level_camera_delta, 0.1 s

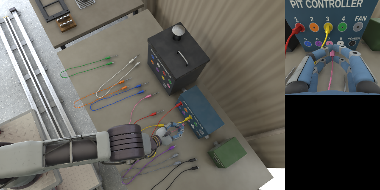R 201 1105 193, 81 34 49, 52 -1 -85, 0, tips 18 -5 146, 18 6 146, -18 8 147, -18 -9 147. Base. Camera 1175, 0 95 32, 100 0 0

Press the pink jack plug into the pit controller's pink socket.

R494500509t500508496i500488494m500485493r500515493 B500500500
